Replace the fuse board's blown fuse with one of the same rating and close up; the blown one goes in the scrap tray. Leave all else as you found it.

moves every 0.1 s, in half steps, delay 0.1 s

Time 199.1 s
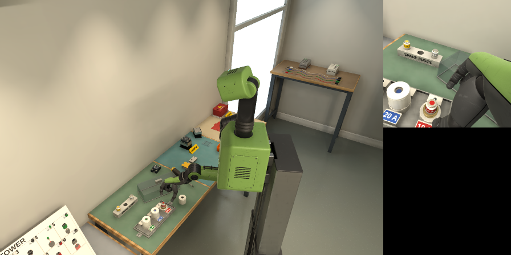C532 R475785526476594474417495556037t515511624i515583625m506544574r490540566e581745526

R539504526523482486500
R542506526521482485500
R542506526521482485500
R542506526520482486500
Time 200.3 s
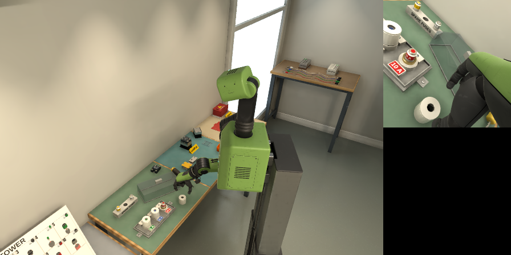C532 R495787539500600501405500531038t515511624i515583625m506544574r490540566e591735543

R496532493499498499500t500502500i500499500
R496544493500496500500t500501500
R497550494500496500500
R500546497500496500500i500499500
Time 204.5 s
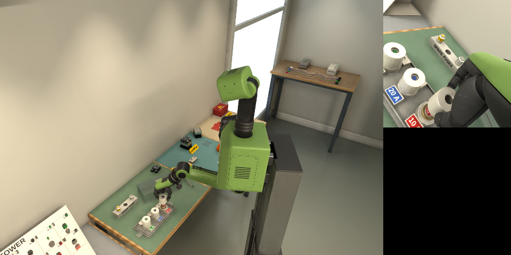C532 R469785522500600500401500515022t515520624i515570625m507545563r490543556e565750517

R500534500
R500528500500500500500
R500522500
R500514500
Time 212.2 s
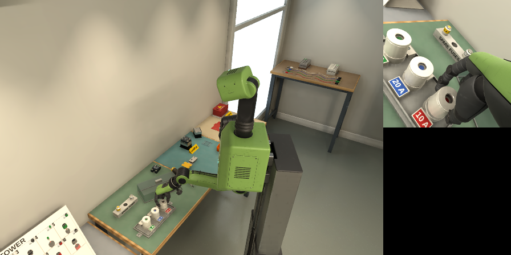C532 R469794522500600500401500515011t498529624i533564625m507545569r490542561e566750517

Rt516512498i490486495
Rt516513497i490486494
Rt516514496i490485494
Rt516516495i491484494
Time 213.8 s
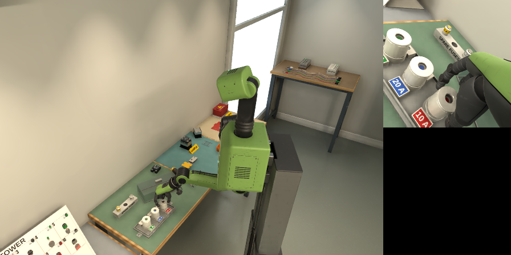C532 R469794522500600500401500515017t495524624i534567625m507545569r490542561e566750517

Rt512518498i490482495
Rt515512499i491486495
hold
Rt515511498i491486494
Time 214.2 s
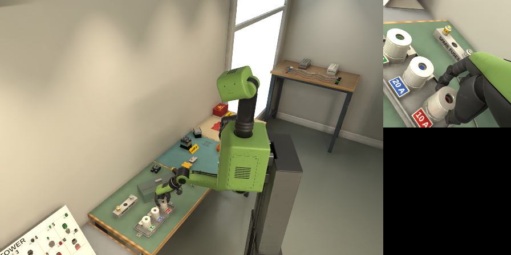C532 R469794522500600500401500515012t499528624i532564625m507545569r490542561e566750517

Rt515513497i491486494
Rt515514496i490485494
Rt516515496i491485495
Rt515517495i492483494
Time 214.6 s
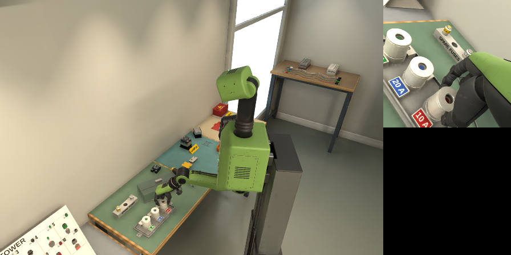C532 R469794522500600500401500515018t506523624i524568625m507545569r490542561e566750517

Rt513519495i494482495
Rt510520495
Rt503499499i498501500
Rt501496499i500504500
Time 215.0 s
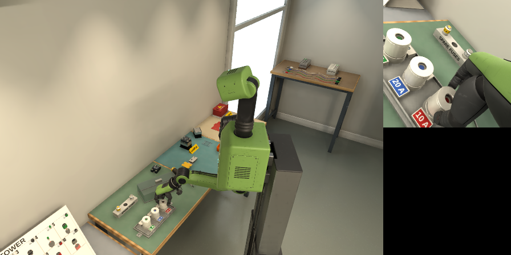C532 R469794522500600500401500515021t516521625i514571625m507545569r490542561e566750517

Rt500495500i499504500
Rt495497500i504502500
Rt487500500i512499500
Rt481505500i518495500
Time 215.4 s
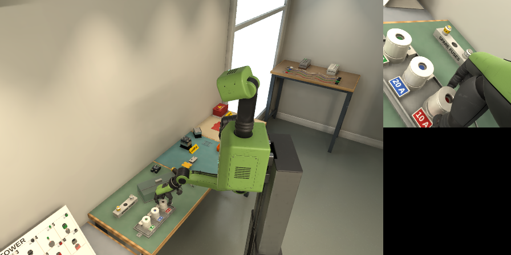C532 R469794522500600500401500515028t514517624i517574625m507545569r490542561e566750517

Rt482508500i516492500
Rt492510500i508491499
Rt504515500i497487498
Rt512518499i491483496
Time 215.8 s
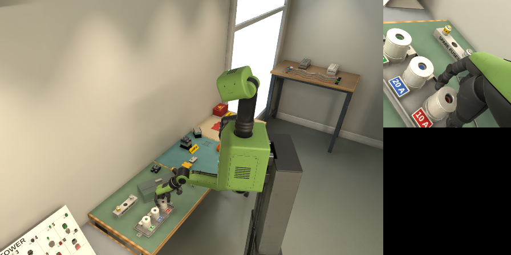C532 R469794522500600500401500515015t495526624i534565625m507545569r490542561e566750517

Rt516512499i491485495
hold
Ri491486495
Rt514513497i490486494
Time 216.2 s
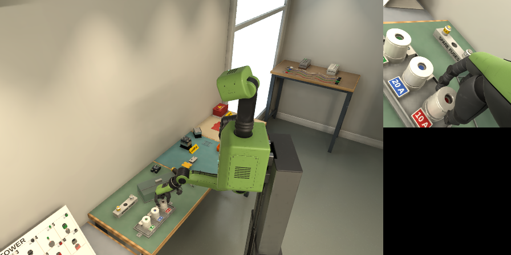C532 R469794522500600500401500515013t500527625i532564625m507545569r490542561e566750517

Rt515514496i490485494
Rt515515496i491485494
Rt515517495i492484494
Rt514518495
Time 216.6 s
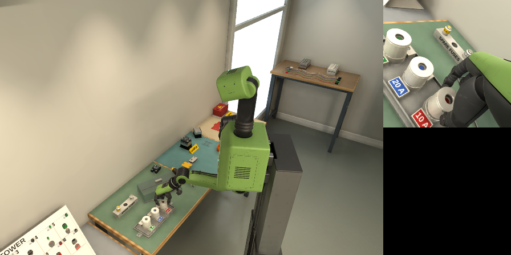C532 R469794522500600500401500515020t508522625i522569625m507545569r490542561e566750517

Ri497482495
Rt504499499i497500500
Rt503497499i498502500
Rt502495500i499504500
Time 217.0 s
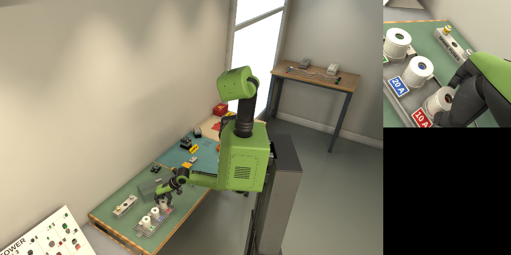C532 R469794522500600500401500515023t516520624i515571625m507545569r490542561e566750517

Rt498496500i501503500
Rt490499500i508501500
Rt483504500i516496500
Rt481508500i518492500
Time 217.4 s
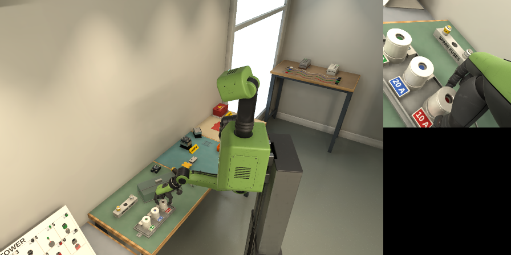C532 R469794522500600500401500515028t510517624i520574625m507545569r490542561e566750517

Rt488509500i512491499
Rt499512500i501489498
Rt509516499i493485496
Rt513518498i490482495
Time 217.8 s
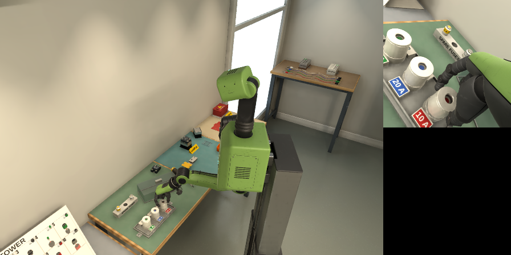C532 R469794522500600500401500515012t497527624i534565624m507545569r490542561e566750517

Rt515512500i491485496
Rt515512499i491486495
Rt515512498i490486495
Rt516513497i490485494
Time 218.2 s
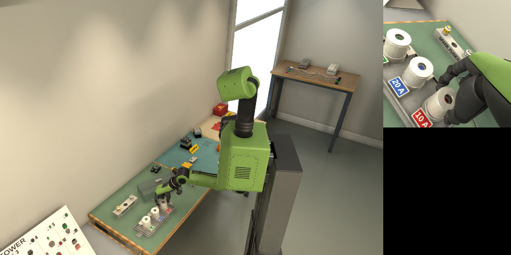C532 R469794522500600500401500515014t500526625i531565625m507545569r490542561e566750517

Rt516515496i490485494
Rt516516495i491484494
Rt514518494i492483494
Rt512519495
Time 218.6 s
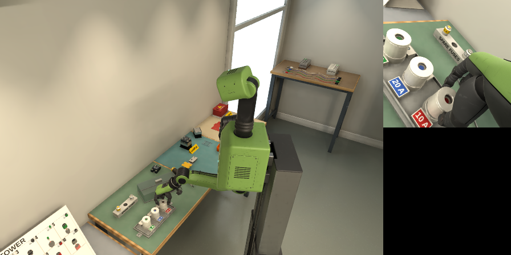C532 R469794522500600500401500515021t510521625i521570625m507545569r490542561e566750517

Rt509520495i498481495
Rt502499499i498501500
Rt501496499i499504500
Rt499495500i499504500
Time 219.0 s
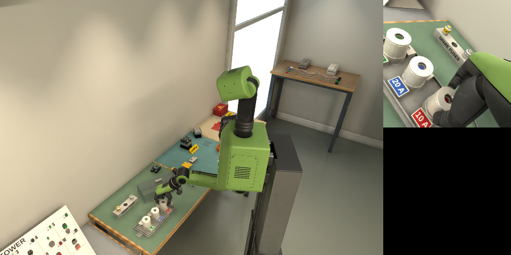C532 R469794522500600500401500515024t517520624i514572625m507545569r490542561e566750517

Rt493497500i505502500
Rt485501500i513498500
Rt481507500i519494500
Rt484509500i516492500
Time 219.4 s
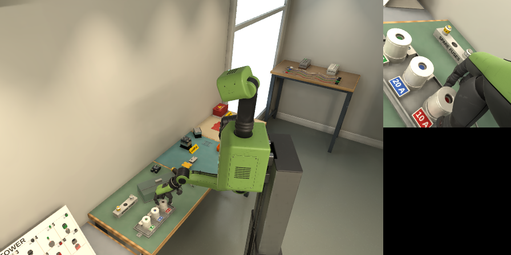C532 R469794522500600500401500515027t506517624i524573625m507545569r490542561e566750517

Rt494511500i506490499
Rt506515500i496486498
Rt512518498i490483495
Rt515512499
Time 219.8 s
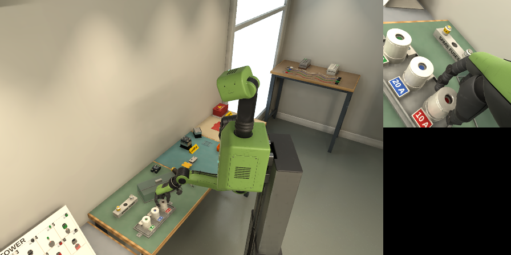C532 R469794522500600500401500515011t497528624i534564625m507545569r490542561e566750517

Rt515511499
Rt515512499i491486495
Rt515513497i490486494
Rt516514497i490485494
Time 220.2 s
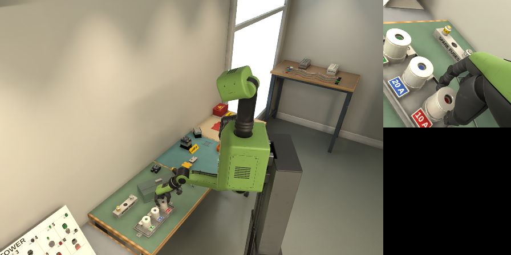C532 R469794522500600500401500515015t501526625i530566625m507545569r490542561e566750517

Rt516515496i491484494
Rt516517495i492483494
Ri493482494
Rt512520495
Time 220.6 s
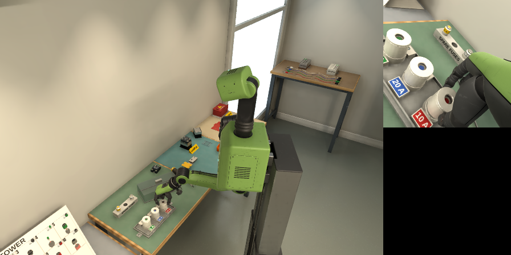C532 R469794522500600500401500515022t511521625i519570625m507545569r490542561e566750517

Rt505500500i497500500
Rt502497499i499503500
Rt502496499i500504500
Rt498497500i503502500
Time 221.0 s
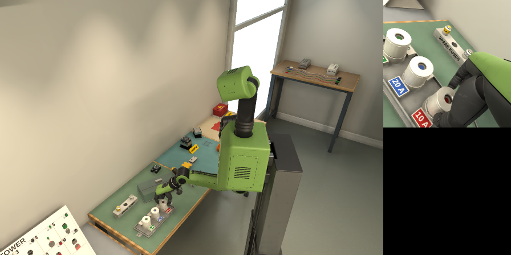C532 R469794522500600500401500515026t516519624i514573625m507545569r490542561e566750517

Rt489499500i510500500
Rt482504500i517496500
Rt481508500i517492500
Rt489510500i510491499
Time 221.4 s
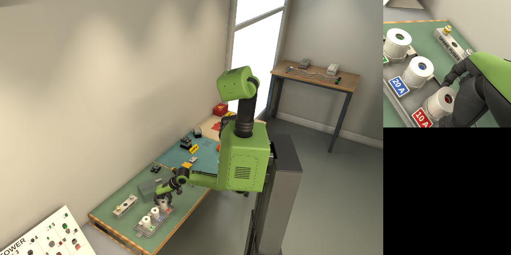C532 R469794522500600500401500515025t502519624i528572625m507545569r490542561e566750517

Rt501514500i499488498
Rt511517499i492484496
Rt513517498i490483495
Rt515511499i492486496
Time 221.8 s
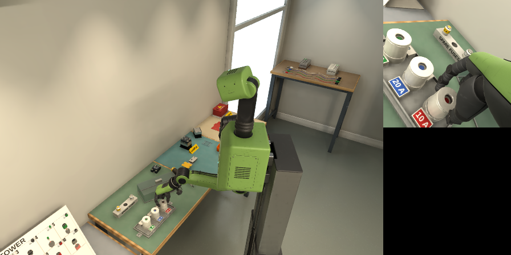C532 R469794522500600500401500515010t497529624i533564625m507545569r490542561e566750517

Rt515511499i491486495
Rt516512498i491486495
Rt515513497i490486494
Rt516515496i491485494
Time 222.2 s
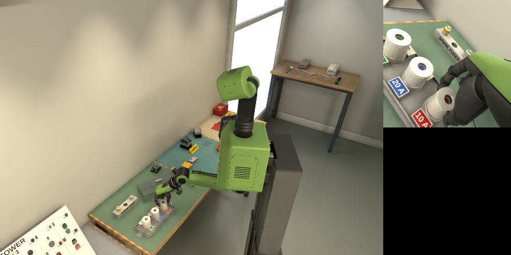C532 R469794522500600500401500515016t502525625i528566625m507545569r490542561e566750517

Rt516516495i492484494
Rt514518495i493483495
Rt513519495
hold
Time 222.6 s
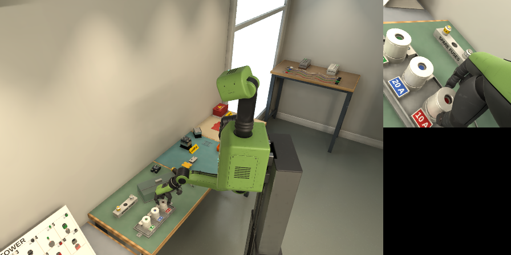C532 R469794522500600500401500515021t513521625i517570625m507545569r490542561e566750517

Rt503498499i499502500
Rt501495499i499505500
Rt499495500i500504500
Rt492498500i507502500
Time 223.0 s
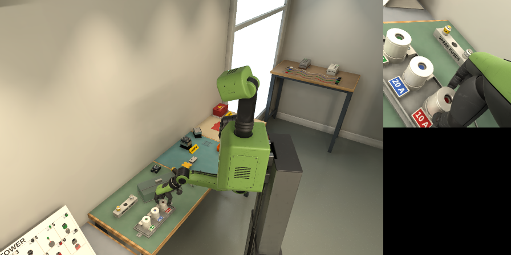C532 R469794522500600500401500515026t517518624i514574625m507545569r490542561e566750517

Rt484502500i515497500
Rt480507500i518493500
Rt485509500i513491500
Rt496512500i503489499
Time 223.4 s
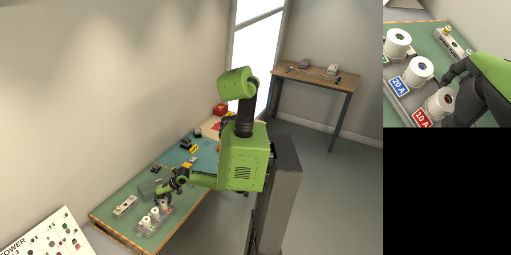C532 R469794522500600500401500515022t498520624i532570625m507545569r490542561e566750517

Rt508516499i495485497
Rt513518498i490483495
Rt515512499i491485495
Rt515511499i491486495
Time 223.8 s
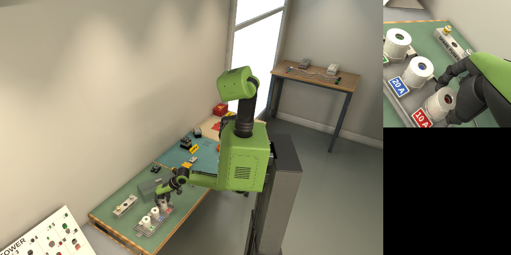C532 R469794522500600500401500515011t498529624i532564625m507545569r490542561e566750517

Rt515512498i491486494
Rt515513497i491486494
Rt516514496i491485494
Rt515515495i491484494
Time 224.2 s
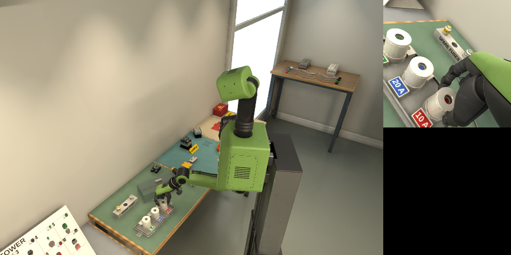C532 R469794522500600500401500515017t503525624i527567625m507545569r490542561e566750517

Rt515517495i492483494
Rt513518495i494482495
Rt510520495
Rt503499500i498501500
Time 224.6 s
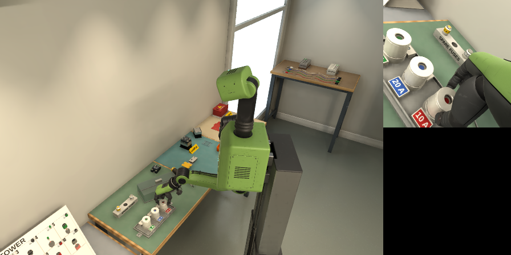C532 R469794522500600500401500515021t515521624i515570625m507545569r490542561e566750517

Rt501496500i500504500
Rt500495500i499504500
Rt495497500i504502500
Rt487500500i512499500
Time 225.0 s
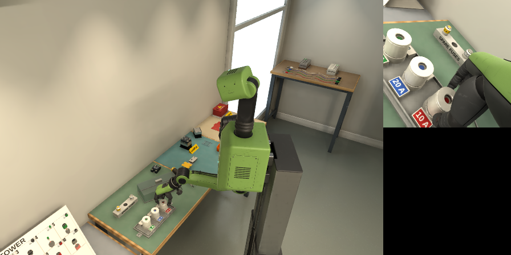C532 R469794522500600500401500515027t516517624i514574625m507545569r490542561e566750517

Rt481505500i518495500
Rt483508499i517492499
Rt492510499i508491499
Rt504514500i498487498
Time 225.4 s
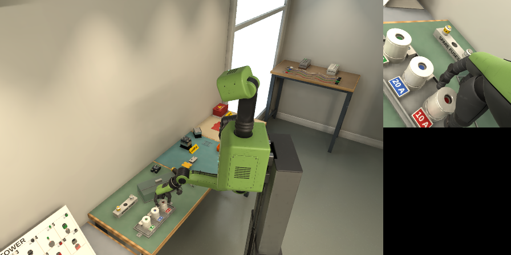C532 R469794522500600500401500515019t496522624i534568625m507545569r490542561e566750517

Rt512518499i491483496
Rt515512500i490485496
hold
Rt515511499i491486495
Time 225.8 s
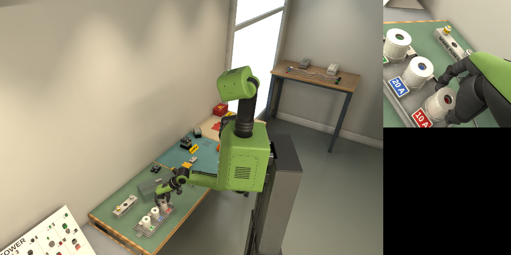C532 R469794522500600500401500515012t499528625i532564625m507545569r490542561e566750517

Rt514513497i491485494
Rt515514496i490485494
Rt515515496i490485494
Rt515517495i492484494
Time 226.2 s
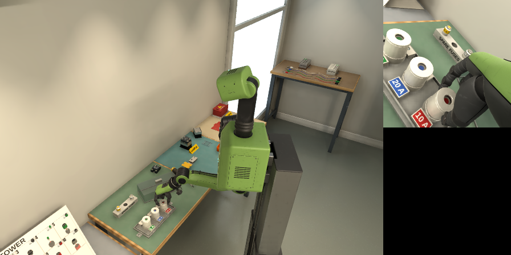C532 R469794522500600500401500515018t505523625i525568625m507545569r490542561e566750517

Rt513518495i494482495
Rt511519495
Rt504500500i497500500
Rt502497500i499502500
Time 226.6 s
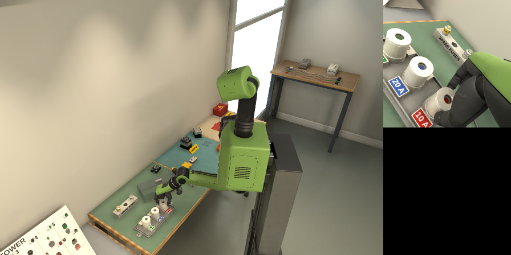C532 R469794522500600500401500515021t516521625i515571625m507545569r490542561e566750517

Rt501495499i499504499
Rt498496499i501503499
Rt490498500i508501500
Rt483503500i516497500
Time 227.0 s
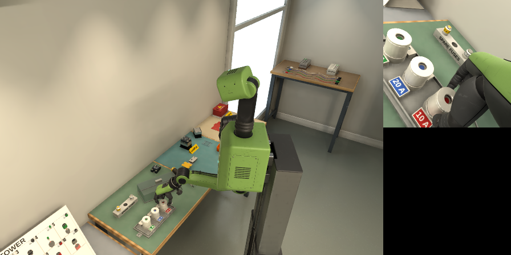C532 R469794522500600500401500515028t515517624i515575625m507545569r490542561e566750517

Rt481508500i518492500
Rt488510500i512491500
Rt499513500i502489499
Rt509517499i493484496
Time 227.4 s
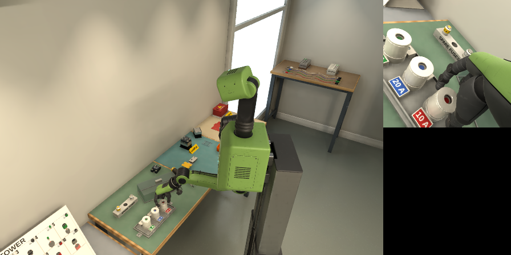C532 R469794522500600500401500515016t495524624i534567625m507545569r490542561e566750517

Rt513518498i490482495
Rt515512499i491485495
Rt515511499i491485495
Rt515512498i490485494
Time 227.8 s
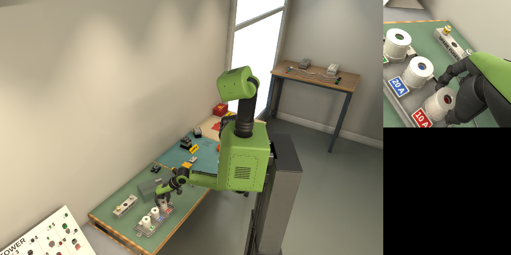C532 R469794522500600500401500515012t499528624i532565625m507545569r490542561e566750517

Rt516513497i490485494
Rt516515496i490485494
Rt516516495i491484494
Rt515518495i492483494
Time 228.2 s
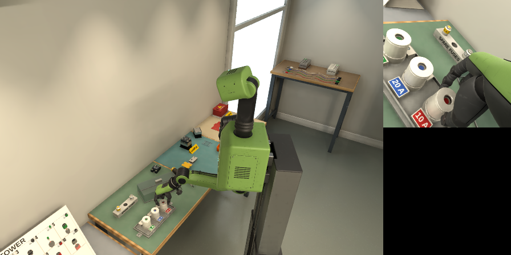C532 R469794522500600500401500515019t506523625i524569625m507545569r490542561e566750517

Rt513519495
Ri498481495
Rt503499499i498501500
Rt501496499i499504500
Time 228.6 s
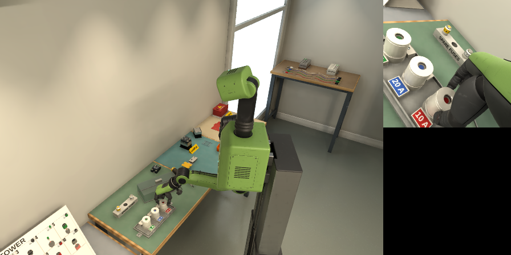C532 R469794522500600500401500515022t517521625i515571625m507545569r490542561e566750517

Rt499495500i499504500
Rt493497500i505502500
Rt485501500i513498500
Rt481506500i519494500
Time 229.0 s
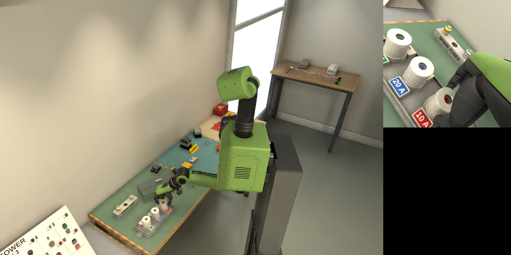C532 R469794522500600500401500515028t513516624i517575625m507545569r490542561e566750517

Rt484509500i516492500
Rt495511500i506490499
Rt506515499i496486497
Rt512518498i490482495
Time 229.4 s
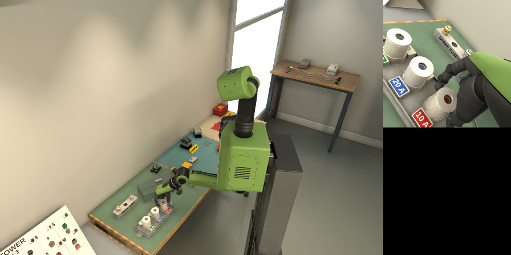C532 R469794522500600500401500515013t496527624i535565625m507545569r490542561e566750517

Rt515512500i490485496
Rt515511499i491486495
Ri491486495
Rt515513497i491485494
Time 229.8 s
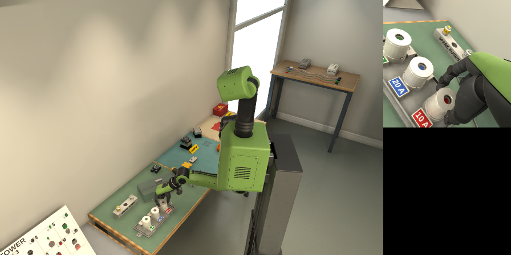C532 R469794522500600500401500515014t500526625i531565625m507545569r490542561e566750517

Rt515514496i490485494
Rt516516496i491485494
Rt515517495i492483494
Rt514519495i494482495
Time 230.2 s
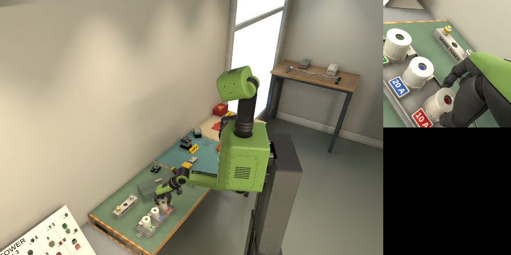C532 R469794522500600500401500515020t508522625i523569625m507545569r490542561e566750516

Ri496481495
Rt505500500i496500500
Rt502497499i498503499
Rt502496499i499504499
